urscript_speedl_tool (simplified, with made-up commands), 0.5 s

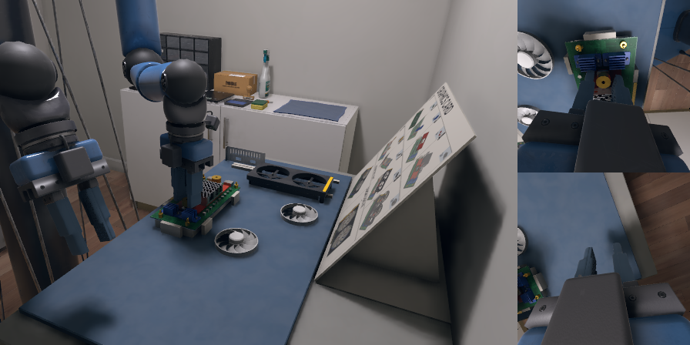R -203 284 397, 39 88 -26, -56 0 -83, 28. L -121 339 629, 0 100 0, -80 0 60, 29. Base. Camera 1253, 2 41 91, 100 -6 0

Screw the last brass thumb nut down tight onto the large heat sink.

right: speedl(in_tool([0.000, 0.000, 0.000, 0.00, 0.00, 0.00]), a=5)
right: rq_move(178)
left: speedl(in_tool([0.000, 0.001, -0.014, 0.00, 0.00, -0.82]), a=5)
left: rq_move(177)
set_base([0.000, 0.000, 0.000])
